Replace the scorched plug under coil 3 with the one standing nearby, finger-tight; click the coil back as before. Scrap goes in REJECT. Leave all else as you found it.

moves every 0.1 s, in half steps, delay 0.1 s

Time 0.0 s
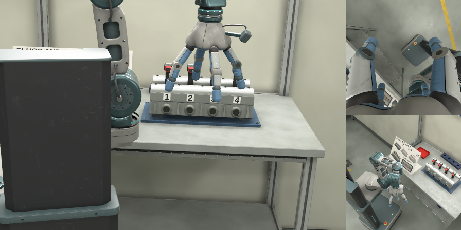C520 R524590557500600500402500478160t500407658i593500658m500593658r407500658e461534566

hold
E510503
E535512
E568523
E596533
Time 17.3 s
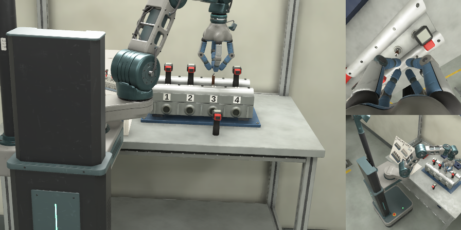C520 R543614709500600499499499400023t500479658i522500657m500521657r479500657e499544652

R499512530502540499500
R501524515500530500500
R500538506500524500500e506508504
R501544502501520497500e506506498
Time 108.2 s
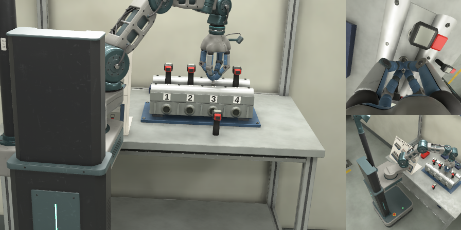C520 R543626715500600500455500411002t500490656i511500656m500511657r489500656e487551671

hold
R500498500500500500500
Rt500515491i477500485m500476484r522500486
Rt500501500i499500500m500501500r499500500
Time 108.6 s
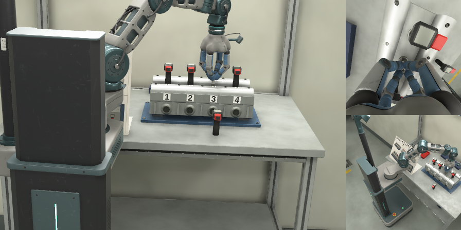C520 R543626715500600500455500411003t500489656i511500656m500511657r489500656e487551672

Rt500498500i502500500m500502500r498500500
Rt500496500i504500500m500504500r496500500
Rt500496499
hold
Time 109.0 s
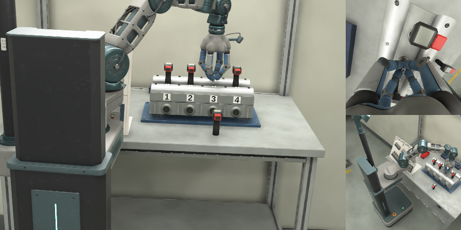C520 R543626715500600500455500411010t500486657i514500657m500515657r486500656e487551672

Rt500498500i502500500m500502500r498500500
Rt500498501i502500500m500502500r498500501
R497498499500476500500t500498501i503500500m500502500r498500501
R497494499500430500500i502500501r498500501
R500492500500398500500
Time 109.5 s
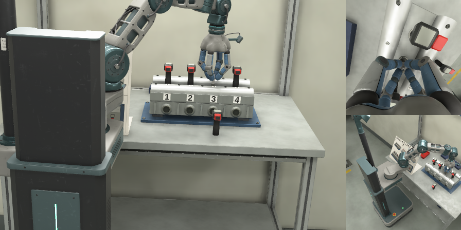C520 R543626715500600500461500408016t500483657i517500657m500517657r483500657e487551671

R500492500500390500500m500501500
R500494500500388500500
R500496500500388500500r499500500
R500500500500388500500t500499500
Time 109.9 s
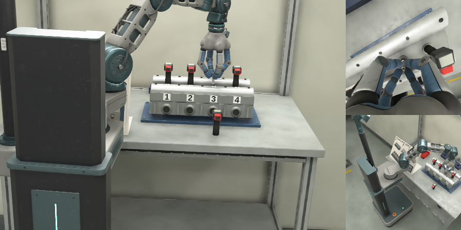C520 R543624715500600500537500407017t500482657i518500658m500518657r482500657e487549670

R502500499500388500500
R500500500500388500500
R500500500499388503500
R500500500498388501500
